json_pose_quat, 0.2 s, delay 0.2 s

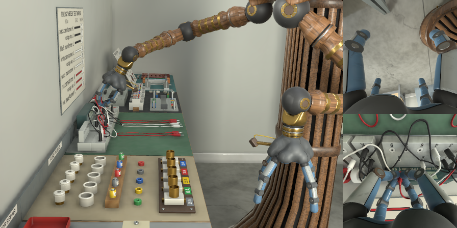R 831 -246 113, 49 5 -87, 59 72 37, 9, tips 0 -13 176, 12 1 175, 2 15 176, -16 -2 176. L 158 597 51, 0 0 -100, 45 -89 0, 195, tips 0 110 179, 110 0 179, 0 -110 179, -110 0 179. Base. Camera 550 1700 576, -3 -97 -25, -100 3 3
{"right": {"position": [0.831, -0.246, 0.113], "rotation": [0.224, 0.357, 0.899, 0.116], "gripper": 0.009, "thumb": [0.000, -0.013, 0.176], "index": [0.012, 0.001, 0.175], "middle": [0.002, 0.015, 0.176], "ring": [-0.016, -0.002, 0.176]}, "left": {"position": [0.158, 0.597, 0.051], "rotation": [0.001, 0.973, 0.231, 0.001], "gripper": 0.195, "thumb": [0.000, 0.110, 0.179], "index": [0.110, 0.000, 0.179], "middle": [0.000, -0.110, 0.179], "ring": [-0.110, 0.000, 0.179]}, "base": [0.000, 0.000, 0.000]}

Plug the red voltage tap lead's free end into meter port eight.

{"right": {"position": [0.834, -0.247, 0.094], "rotation": [0.226, 0.358, 0.899, 0.117], "gripper": 0.000, "thumb": [0.000, -0.004, 0.171], "index": [-0.001, 0.000, 0.167], "middle": [0.000, -0.001, 0.167], "ring": [0.000, 0.000, 0.167]}}
